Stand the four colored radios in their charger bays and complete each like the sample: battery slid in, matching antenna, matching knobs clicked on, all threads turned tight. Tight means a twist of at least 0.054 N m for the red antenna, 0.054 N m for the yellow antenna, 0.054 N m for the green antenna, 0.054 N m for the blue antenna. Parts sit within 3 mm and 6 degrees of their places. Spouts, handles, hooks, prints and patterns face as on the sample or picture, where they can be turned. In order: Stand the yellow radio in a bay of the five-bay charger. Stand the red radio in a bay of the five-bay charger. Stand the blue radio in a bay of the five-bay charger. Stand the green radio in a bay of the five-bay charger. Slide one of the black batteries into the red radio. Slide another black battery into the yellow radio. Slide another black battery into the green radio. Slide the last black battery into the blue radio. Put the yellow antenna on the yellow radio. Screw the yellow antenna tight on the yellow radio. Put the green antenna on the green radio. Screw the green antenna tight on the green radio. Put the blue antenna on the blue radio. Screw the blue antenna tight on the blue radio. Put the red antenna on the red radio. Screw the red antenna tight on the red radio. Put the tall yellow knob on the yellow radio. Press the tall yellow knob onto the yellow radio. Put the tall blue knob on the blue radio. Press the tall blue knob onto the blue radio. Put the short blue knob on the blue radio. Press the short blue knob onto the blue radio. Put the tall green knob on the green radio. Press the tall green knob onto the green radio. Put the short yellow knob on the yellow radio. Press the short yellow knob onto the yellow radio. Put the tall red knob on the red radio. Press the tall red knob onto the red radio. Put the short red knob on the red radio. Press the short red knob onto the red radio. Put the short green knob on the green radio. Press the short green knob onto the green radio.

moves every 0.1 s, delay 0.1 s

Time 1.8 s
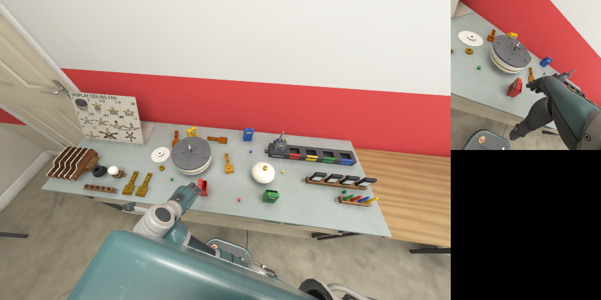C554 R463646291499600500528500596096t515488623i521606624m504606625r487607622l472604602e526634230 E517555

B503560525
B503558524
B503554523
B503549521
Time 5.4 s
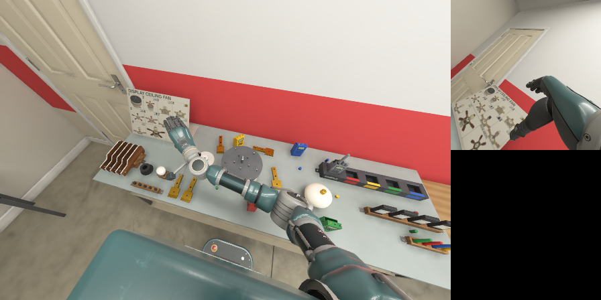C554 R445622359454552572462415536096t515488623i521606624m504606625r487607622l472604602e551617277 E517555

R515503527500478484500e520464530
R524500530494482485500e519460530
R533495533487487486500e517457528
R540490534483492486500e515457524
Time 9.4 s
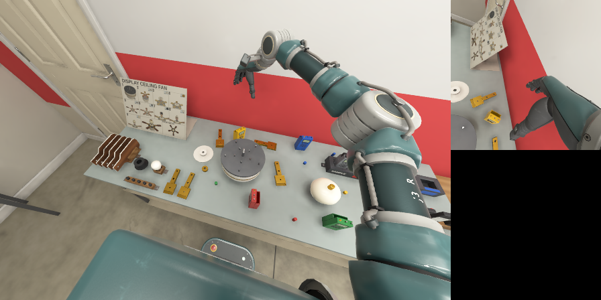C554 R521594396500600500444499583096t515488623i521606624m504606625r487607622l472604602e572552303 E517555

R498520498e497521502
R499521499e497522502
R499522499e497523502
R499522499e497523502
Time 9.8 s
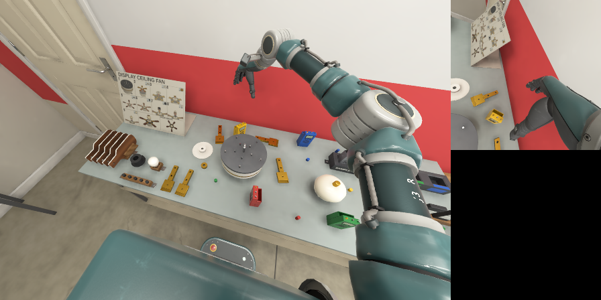C554 R521594396499600500444500583096t515488623i521606624m504606625r487607622l472604602e572552303 E517555

R498523499e496525502
R498523499e497524501
R498521498e497523502
R499520498e497523502
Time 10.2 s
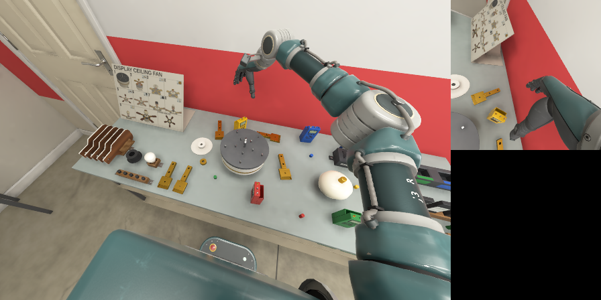C554 R521595396499600500444500583096t515488623i521606624m504606625r487607622l472604602e572552303 E517555

R499513499e497514502
R499515499e497514502
R499520499e497521502
R499523499e497526501
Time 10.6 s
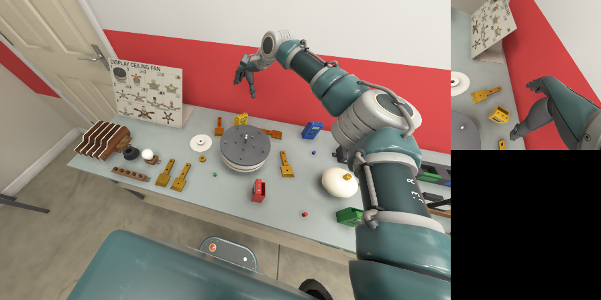C554 R521594396500600500443499583096t515488623i521606624m504606625r487607622l472604602e572552303 E517555

R499520499e497522502
R498519498e497521502
R498516498e497519502
R499514499e497515502
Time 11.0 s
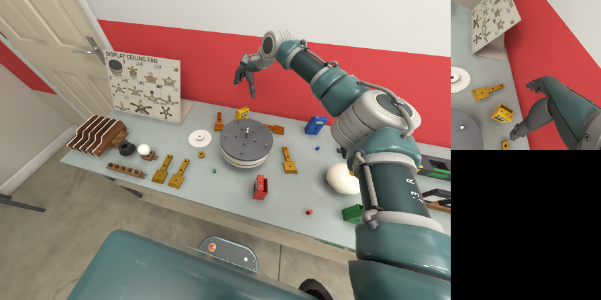C554 R521595396500600500444500583096t515488623i521606624m504606625r487607622l472604602e572552303 E517555

R499510499e497513502
R499505499e497509501
hold
hold
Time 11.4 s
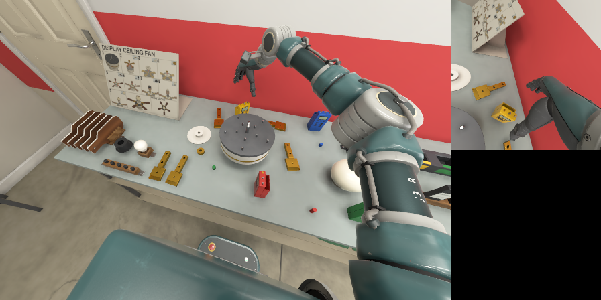C554 R521592396499600500444500583096t515488623i521606624m504606625r487607622l472604602e572551303 E517555

hold
hold
R499508499t500501500i500499500m500499500r500499500l500499500
R499516498499501499500t500506501i500494501m500493500r500493500l500495503
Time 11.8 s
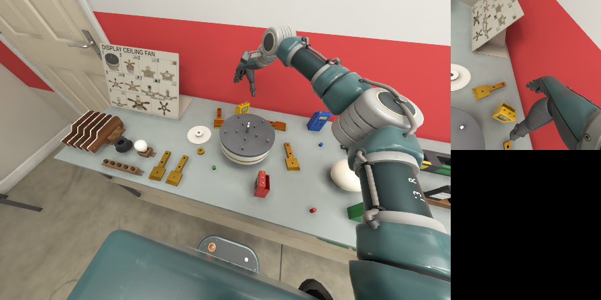C554 R521593396499600500444499583096t515488623i521606624m504606625r487607622l472604602e572551303 E517555

R499523498t500511501i500489501m500488500r500488500l500492504
R499524499t500515501i500486501m500488500r500488500
R499522499t500512500i500489500m500488500r500488500l501493503
R499515499t500514501i500494501m500496500r500494500l501494502
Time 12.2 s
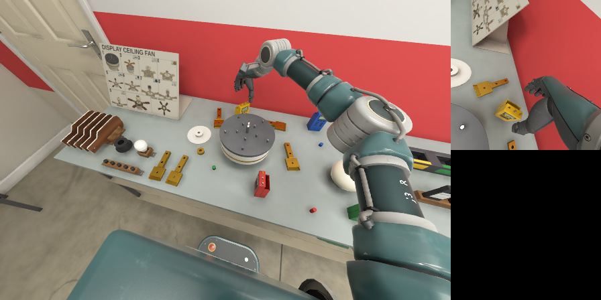C554 R521602396500600499444501583076t515502624i521592626m504594625r488594622l472596606e572555303 E517555

R499508499t500501500i500500499m500499500r500499500l500494502
Rt500506500i500498500m500498500r500499500
Rt501524496i500487499m500492499l500499501
Rt500498500i500499500m500498500
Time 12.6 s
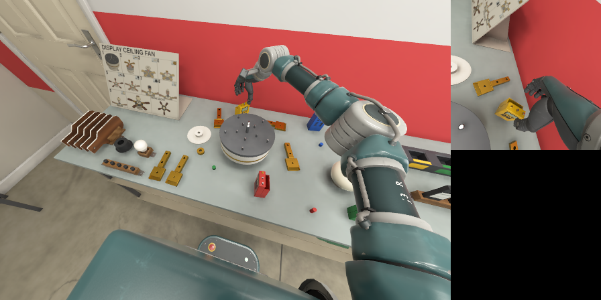C554 R521605396500600499444501583062t515511625i521587625m504589625r488589622l472590609e572558303 E517555

hold
hold
hold
hold
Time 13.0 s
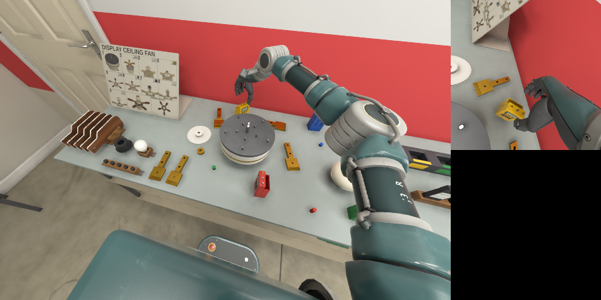C554 R521605396500600499444501583065t515507625i521587625m504588625r488588622l473590609e572558303 E517555

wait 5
R498508499
R497517498501499500500
R497523498
R498522499
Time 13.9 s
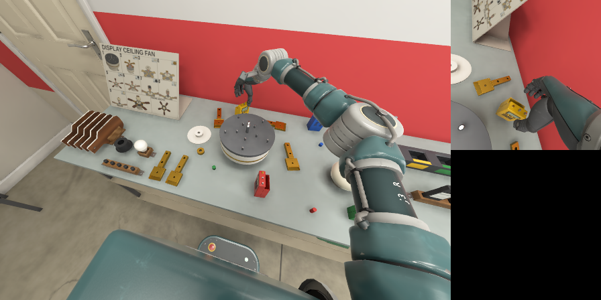C554 R521609396500600500444500583066t515507625i521587625m504588625r488588622l473590609e572560303 E517555

R499522499
R499522499
R499519499e495508500
R499515499
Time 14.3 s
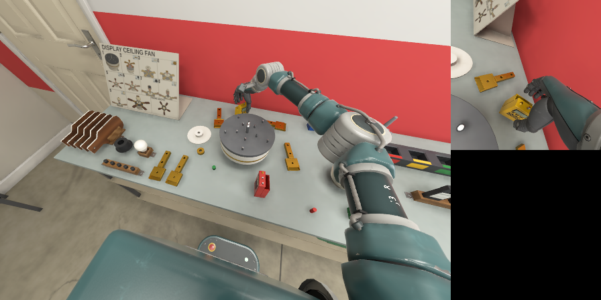C554 R521618396500600500443500583066t515507625i521587625m504588625r488588622l473590609e571565302 E517555

R499507499
R499503498
hold
hold
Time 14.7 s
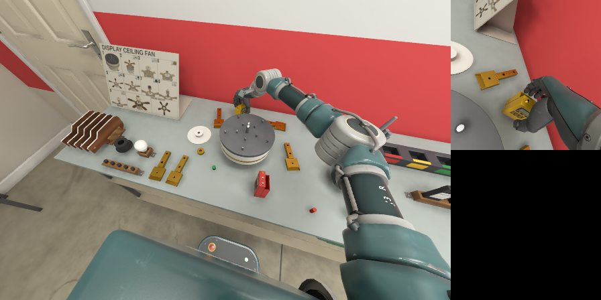C554 R521622396500600500443500582066t515507625i521587625m504588625r488588622l473590609e570567302 E517555

hold
Rt500504500i500495500m500495500r500495500l500496500
hold
Ri500495500m500495500r500495500l500496500
Rt500503500i500495500m500495500r500495500l500496500
Rt500503500i500495500m500495500r500495500l500495500
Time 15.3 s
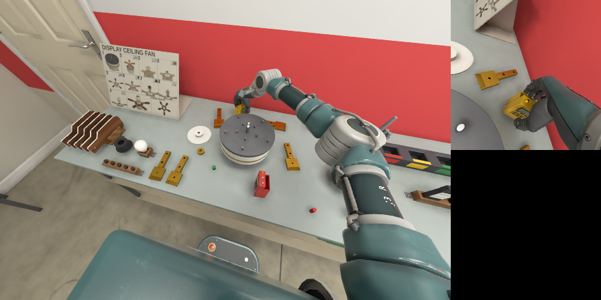C554 R521623396500600500444500583057t515510625i521582625m504583625r488583622l473585609e570567302 E517555

Rt500503500i500495500m500495500r500495500l500495500
Rt500504500i500495500m500495500r500495500l500496500
Rt500504500i500495500m500495500r500495500l500495500
Rt500504500i500495500m500495500r500495500l500495500
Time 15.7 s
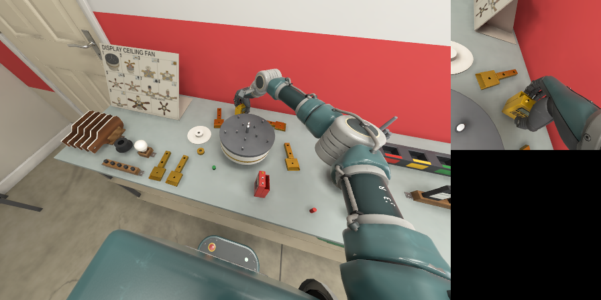C554 R521623396500600500444500583048t515514625i521576625m504577625r488577622l473579609e570567302 E517555

Rt500505500i500495500m500495500r500495500l500495500
Rt500505500i500495500m500495500r500495500l500495500
Rt500505500i500495500m500495500r500495500l500495500
Rt500506499i500497500m500499500r500495500l500495500
